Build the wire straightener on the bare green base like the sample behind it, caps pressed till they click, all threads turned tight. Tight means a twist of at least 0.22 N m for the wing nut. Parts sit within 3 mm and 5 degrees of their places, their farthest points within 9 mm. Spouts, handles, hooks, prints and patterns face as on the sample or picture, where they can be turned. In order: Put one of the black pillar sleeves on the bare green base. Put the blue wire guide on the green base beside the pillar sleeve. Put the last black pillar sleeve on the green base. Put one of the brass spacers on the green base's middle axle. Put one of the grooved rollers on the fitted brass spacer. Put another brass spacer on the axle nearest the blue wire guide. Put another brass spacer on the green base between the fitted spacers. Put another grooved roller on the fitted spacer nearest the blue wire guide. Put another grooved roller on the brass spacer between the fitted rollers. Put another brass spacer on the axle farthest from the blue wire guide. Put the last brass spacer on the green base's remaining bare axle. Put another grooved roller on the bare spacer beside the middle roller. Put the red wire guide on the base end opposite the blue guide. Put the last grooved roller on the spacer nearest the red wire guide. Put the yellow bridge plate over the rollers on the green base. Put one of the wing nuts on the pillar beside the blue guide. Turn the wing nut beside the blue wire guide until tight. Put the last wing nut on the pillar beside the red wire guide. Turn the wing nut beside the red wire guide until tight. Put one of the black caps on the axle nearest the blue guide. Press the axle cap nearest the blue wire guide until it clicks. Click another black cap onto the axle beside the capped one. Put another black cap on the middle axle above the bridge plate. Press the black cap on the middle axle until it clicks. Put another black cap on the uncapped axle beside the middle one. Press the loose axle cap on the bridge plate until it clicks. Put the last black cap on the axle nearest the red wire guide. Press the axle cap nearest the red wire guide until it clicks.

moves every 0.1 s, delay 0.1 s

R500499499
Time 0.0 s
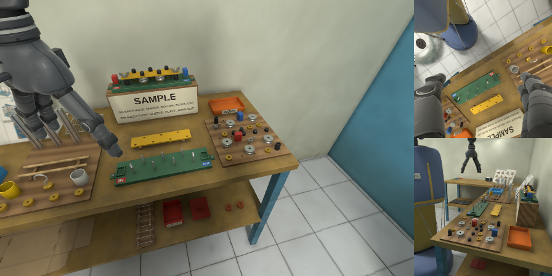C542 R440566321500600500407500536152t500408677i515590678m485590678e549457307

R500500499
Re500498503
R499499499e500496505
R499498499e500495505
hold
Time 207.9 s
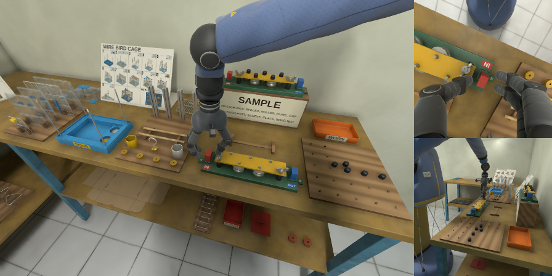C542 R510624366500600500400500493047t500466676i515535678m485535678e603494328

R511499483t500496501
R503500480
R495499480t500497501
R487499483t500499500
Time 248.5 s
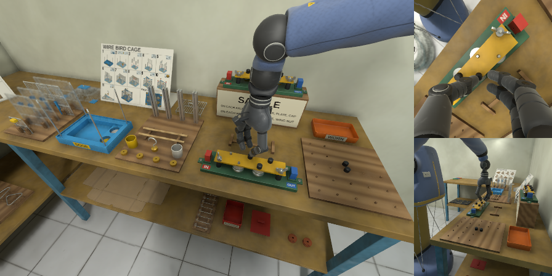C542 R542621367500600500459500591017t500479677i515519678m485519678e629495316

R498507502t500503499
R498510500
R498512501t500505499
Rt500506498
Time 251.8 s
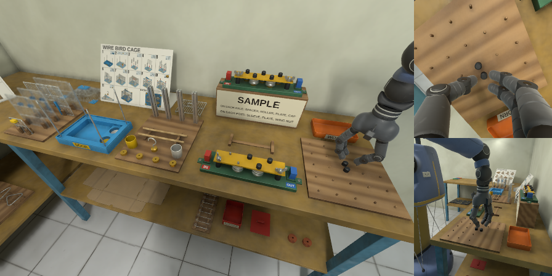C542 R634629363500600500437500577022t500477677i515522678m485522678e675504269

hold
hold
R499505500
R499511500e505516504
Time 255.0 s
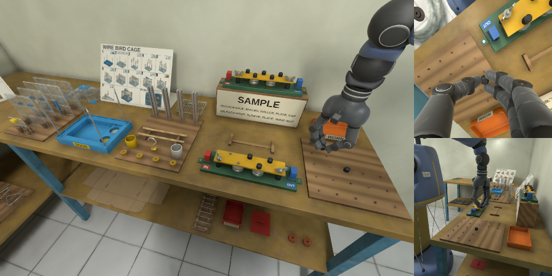C542 R597612360501600500439500580005t500485676i515513678m485513678e664495281

R437499495e476497531
R438499495499501501500e474498532
R438499495499501501500e472498532
R438499496500502501500e469499532
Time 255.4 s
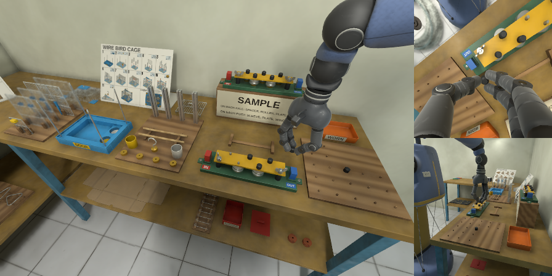C542 R571612359501600500441501581005t500485676i515513678m485513678e651493295

R438500496e467499531
R438501495500501501500e465500532
R440503495500501501500e464502531
R447507496500501501500e468506529
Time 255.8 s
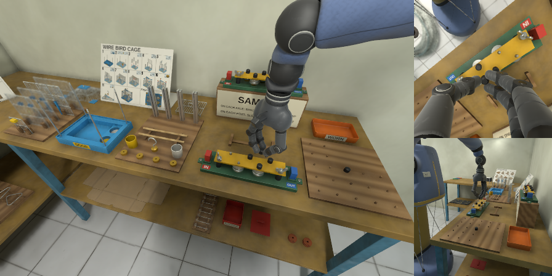C542 R542613357501600500443500582005t500485676i515513678m485513678e635491309

R459513497500501501500e476510524
R476516498500501501500
R491516499
R499511499
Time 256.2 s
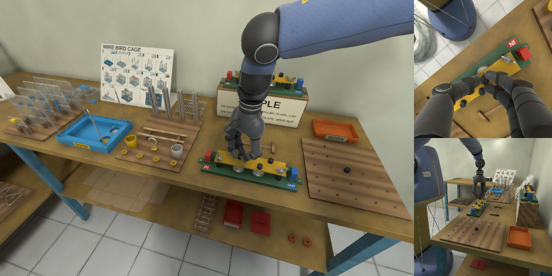C542 R534620356500600500444500583005t500485676i515513678m485513678e627495317

R500505499
hold
hold
R498499499
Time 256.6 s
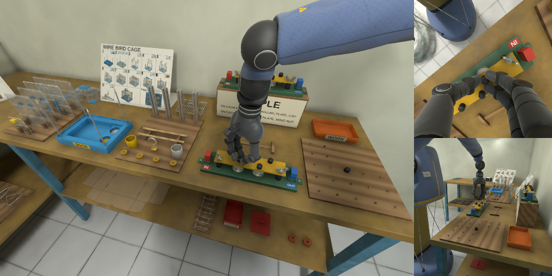C542 R534621356500600500444500583005t500485676i515513678m485513678e627496318

R499501499
R499503499
R499503499
R498503499
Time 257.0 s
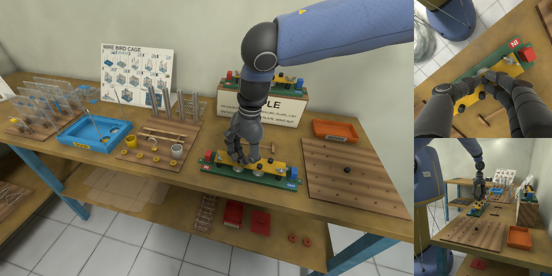C542 R534622356500600500444500583005t500485676i515513678m485513678e627497318

R498504499
R499504499
R499504500
R499504500
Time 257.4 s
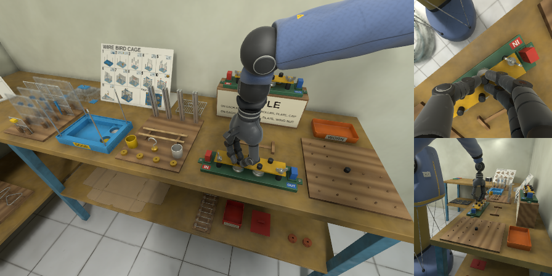C542 R534624356500600500444500583005t500485676i515513678m485513678e627499319

hold
R499501499
hold
hold
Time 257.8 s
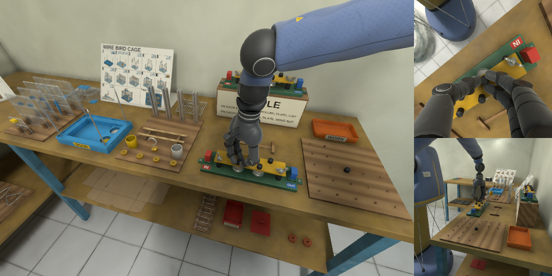C542 R534625356500600500444500583005t500486676i515513678m485513678e627499319

R499499499
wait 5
Rt500503499i500497499m500498500
R499499500t500501500i500499500m500499500
R499498500t500499500i500501500m500501500
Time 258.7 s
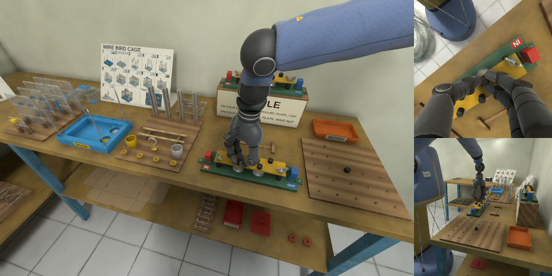C542 R534625356500600500444500583006t500485677i515514678m485513678e627499319

R498497499t500497500i500503500m500503500
R498491499t500496500i500504500m500504500
R498485501
R495486506
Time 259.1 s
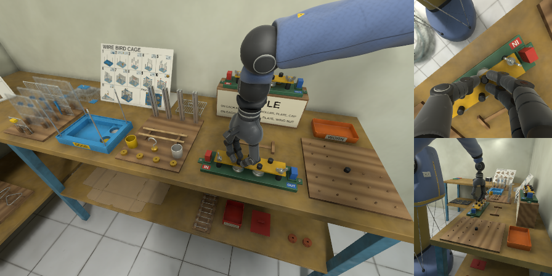C542 R533621357500600500444500583014t500481677i515518678m485517678e627497318

R491492511m500501500
R490499513m500501500
R492504510
R495507505m500501500
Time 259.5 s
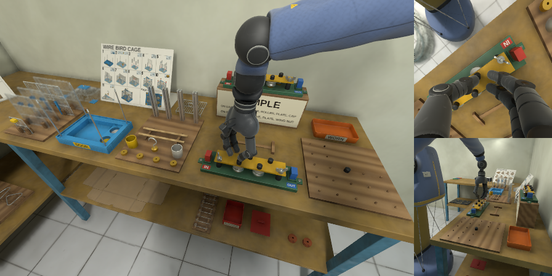C542 R530621361500600500444500583015t500480677i515518678m485518678e624497320

R497507501t500499500
R499508499
R499511500
hold
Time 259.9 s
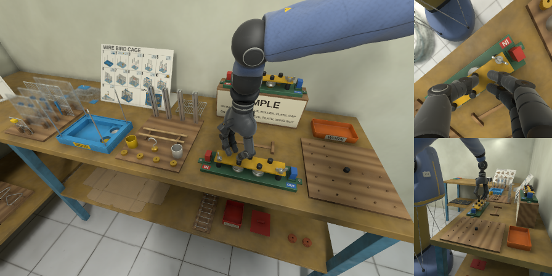C542 R530622362501600499444501583015t500481675i515518678m485518678e623498322

R498510500
Rt500499502
hold
R498509500t500495503i500504500m500503500
R498503500e505501498
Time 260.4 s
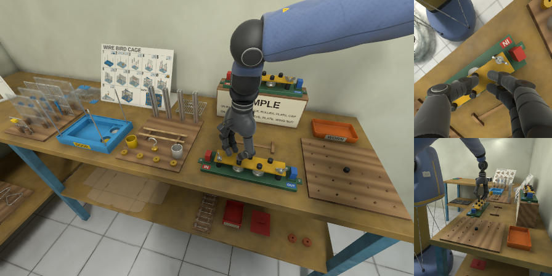C542 R530622362501600499444502583015t500480675i515518678m485519678e622498323

R499495500t500494503m500503500
R504488499t500494502
R512482497t500497501
R529483496t500501499
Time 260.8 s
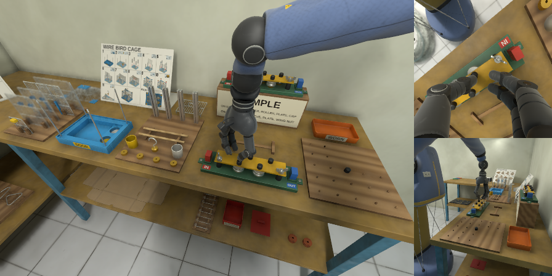C542 R532619362500600499444501583025t500475678i515522678m485522678e626495318

R544489496e536496473
R555495496t500502499e542499468
R560497496e543502466
R562498496e543504464
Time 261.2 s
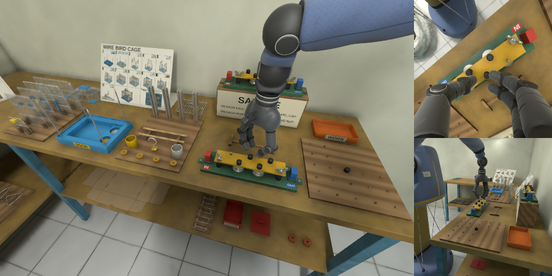C542 R555615360499600500444500583023t500476677i515522678m485522678e642494305

R562498496e541505463
R561499496e538507464
R562499496e535507464
R562499496e533507463
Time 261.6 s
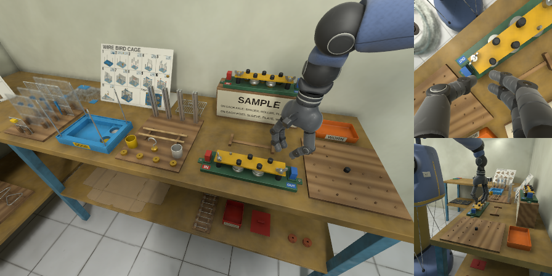C542 R578615359499600500444500583023t500476677i515522678m485522678e659496289

R562499496e530508463
R561499496e528509464
R561499496e525509466
R561502497e523510468
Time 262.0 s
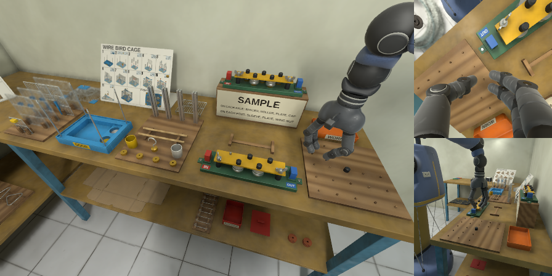C542 R605615357499600500444500583023t500476677i515522678m485522678e671499273

R559507497e521513471
R548517497e517517481
R534525497e513518490
R517526498
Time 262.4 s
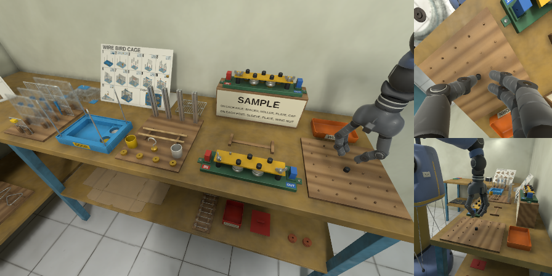C542 R630622356499600499444500583023t500476677i515522678m485522678e678506264

R504520500
R498511500501500499500
R498504500
R499500499
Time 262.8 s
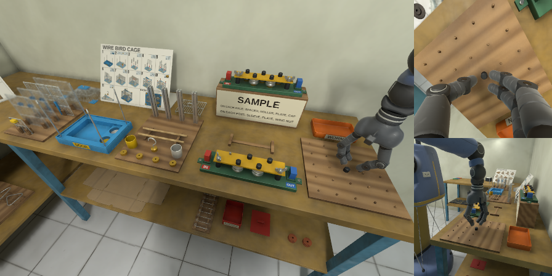C542 R631628355500600500444500583023t500476677i515522678m485522678e680509264

hold
hold
hold
R498505500
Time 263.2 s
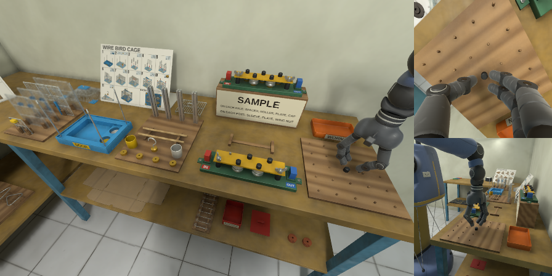C542 R632628355500600500444500583023t500476677i515522678m485522678e680509264

R499512500
R499515500
R499514499
R499508499
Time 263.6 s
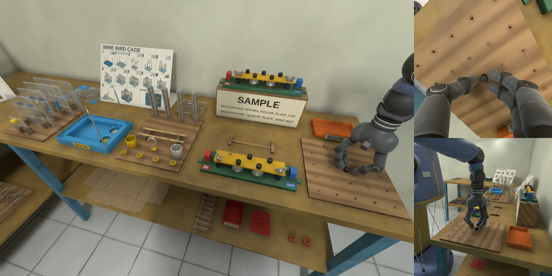C542 R632635355500600500444500583023t500476677i515522678m485522678e680513266

hold
hold
Rt500505500i500495500m500495500
Rt500506500
Rt500506500i500495500m500494500
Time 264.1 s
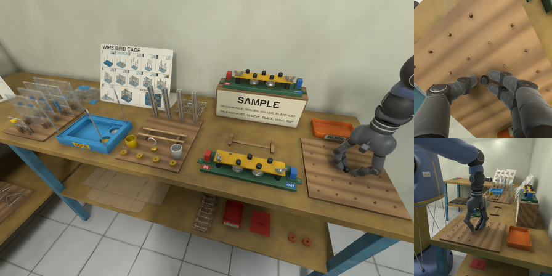C542 R632635355500600500444500583019t500479677i515520678m485520678e681513266

Rt500506500i500494500m500494500
Rt500506500i500495500m500494500
Rt500506500i500494500m500494500
Rt500502499i500498499m500498499
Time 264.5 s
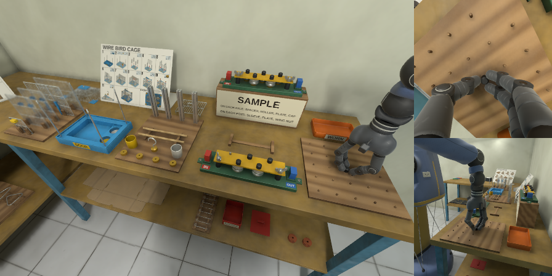C542 R632635355500600500444500583007t500485677i515515679m485514679e681513266

Rt500505497i500496498m500497498
R498498500t500507496i500495497m500496497e499498501
R498488499
R497475499i500495498m500495498
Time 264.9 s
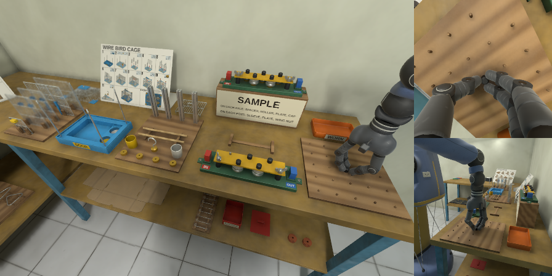C542 R631634355500600500444500583005t500486676i515514678m485513678e680512265

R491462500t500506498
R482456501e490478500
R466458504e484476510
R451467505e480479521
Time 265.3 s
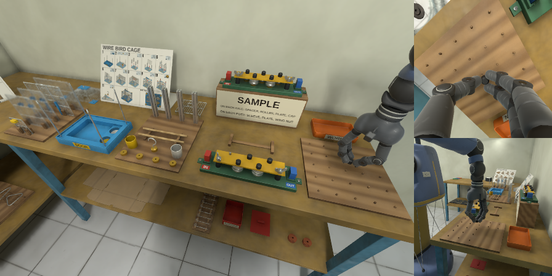C542 R626619356500600501444499583005t500486677i515514678m485513678e676502266

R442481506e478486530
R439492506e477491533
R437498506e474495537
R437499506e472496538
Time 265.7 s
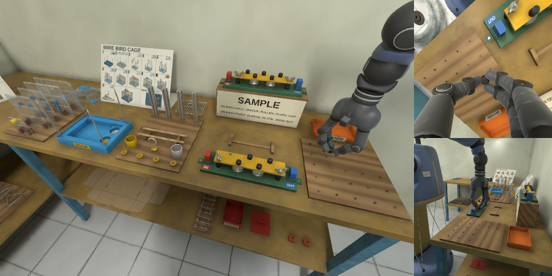C542 R602613359501600500444500583005t500486677i515514678m485513678e666496279

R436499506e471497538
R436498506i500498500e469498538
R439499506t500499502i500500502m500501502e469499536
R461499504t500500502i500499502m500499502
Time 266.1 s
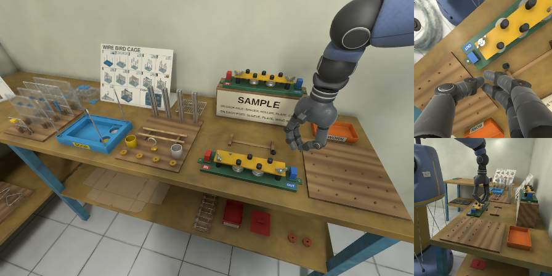C542 R573613362501600500444500583000t500491675i515509677m485509677e651494296

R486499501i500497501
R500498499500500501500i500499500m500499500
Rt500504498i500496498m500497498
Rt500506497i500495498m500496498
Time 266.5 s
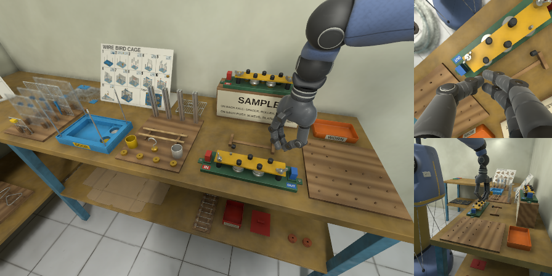C542 R569613363500600500444500583000t500491676i515508678m485508678e650494298

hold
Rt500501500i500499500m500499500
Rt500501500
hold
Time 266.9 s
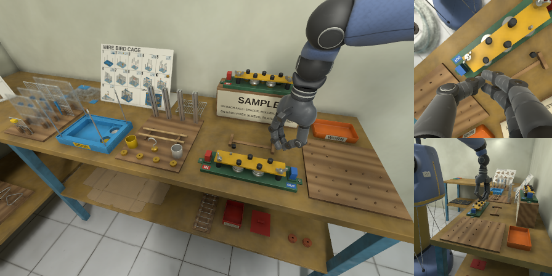C542 R569613363500600500444500583000t500493676i515506678m485507677e650494298

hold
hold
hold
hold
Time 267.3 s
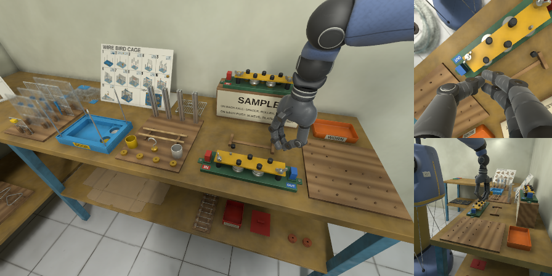C542 R569613363500600500444500583000t500493676i515506678m485507677e650494298

hold
Rt500495502i500506502m500506502
Rt500474509i500529508m500522507
Rt500443508i500558507m500551508
Rt500431501i500566501m500561503
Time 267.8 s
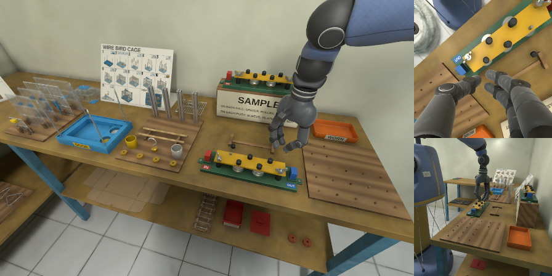C542 R569613363500600500444500583042t500467685i515534686m485529685e650494298

Rt500450496i500547496m500559494
Rt500467492i500528494
Rt500484494i500518494m500521494
Rt500491496i500511496
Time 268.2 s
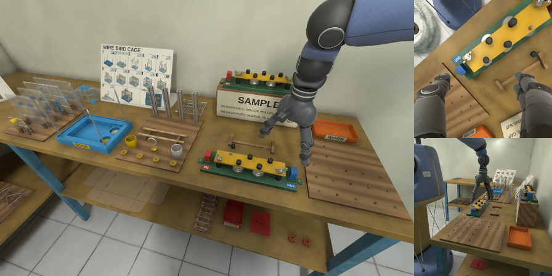C542 R569613363500600500444500583152t500411679i515584681m485587679e650494298

Rt500498498i500505497m500501499
R497494500500496500500t500509499i500492499m500490499
R495487502500490500500t500511500i500489500m500489500
R491486504500480500500t500512499i500489499m500490499
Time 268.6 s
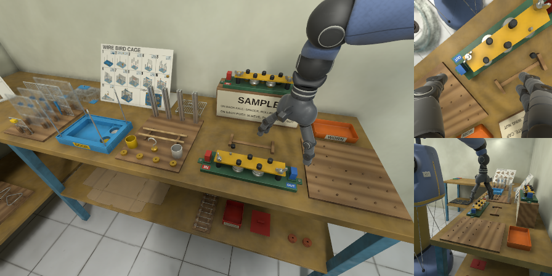C542 R569610363500600500438500579141t500417677i515581679m485581679e649493297

R487490507500470499500t500509499i500490499m500489499e488490505
R485495508500465499500t500507500i500489500m500489500e484490508
R484496509500465500500t500505500i500488500m500488500e484491508
R485496509500465500500t500506500i500488500m500488500e486493508
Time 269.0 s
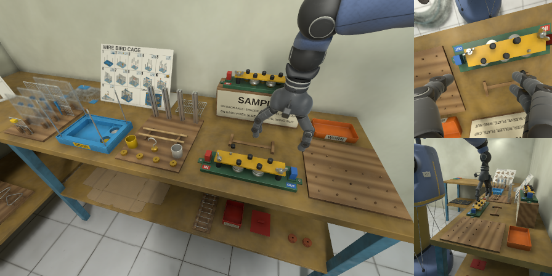C542 R563608367500600500409500542118t500427677i515568678m485568678e643488300

R485497509500464500500t500507500i500488500m500488500e485494509
R485498509500464500500t500508500i500488500m500488500e485494508
R485498509501465500500t500508500i500488500m500488500e485493507
R484498509501464500500t500509500i500488497m500488497e485493507
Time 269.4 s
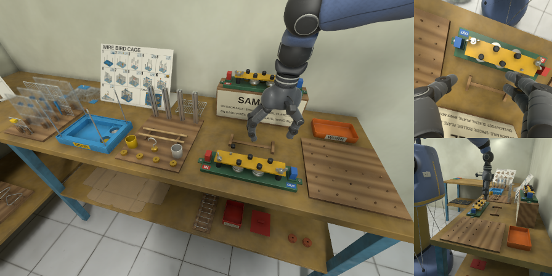C542 R557607371500600500401500483091t500437677i515551678m485551678e635484303

R484498509500464500500t500509500i500488492m500488492e484493508
R485499509500464500500t500510500i500487486m500487485e483494508
R485499509500465500500t500509500i500488485m500488485e483493507
R485500508500465500500t500511495i500489490m500489490e483494507
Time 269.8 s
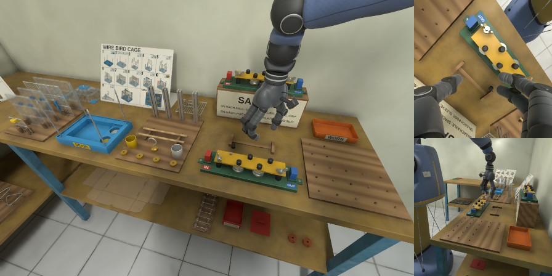C542 R552607375500600499419500441066t500447677i515536665m485535664e627480307

R484499509501464500500t500512489i500490495m500490496e482494507
R485500509501464500500t500512485i500494499m500494499e482494507
R484501508500464500500t500512487i500495500m500495500e482494507
R485503508500465500500t500510492i500495500m500495500e481496508
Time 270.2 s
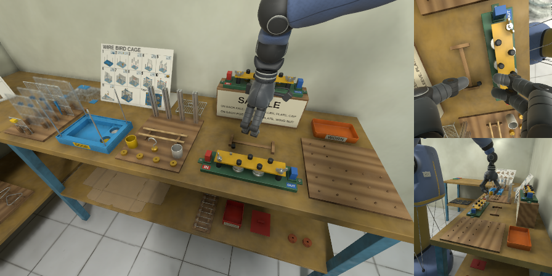C542 R545608379501600500467500406038t500465660i515526660m485526660e619477309

R485505509500465501500t500507497e482496507
R486506508500464501500t500506499
R486506508501464500500t500505500
R487508507501464500500
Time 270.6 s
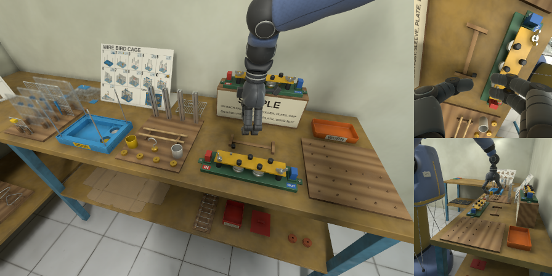C542 R540610383500600500513499401028t500472658i515523660m485522660e610475312

R488510506501465500500t500505499i500498499m500498499e482498507
R490512505500465500500t500500499i500499500m500499500e482498507
R491512505500464500500t500503499i500497499m500497499e482499507
R491513504500464501500t500501501i500501501m500501501e484500506
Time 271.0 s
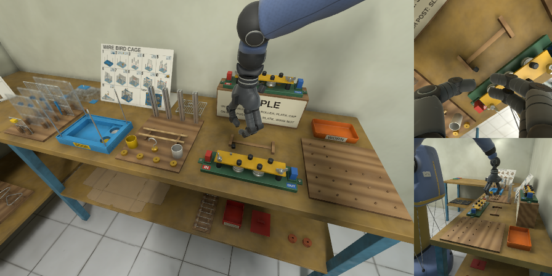C542 R536616385501600499561499421024t500475658i515521659m485521660e602474315

R492514504501465501500t500501501
R494515503501465500500
R495515502501464500500m500501500
R496519501500470500500e499515512
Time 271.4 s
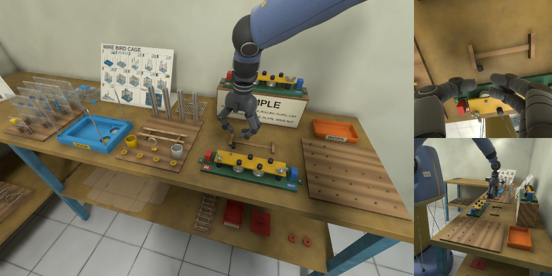C542 R533622387500600500593500463024t500476659i515522660m485522660e595473317

R497524501500478500500e505523516
R498525501500487500500
R498521500
R498513499
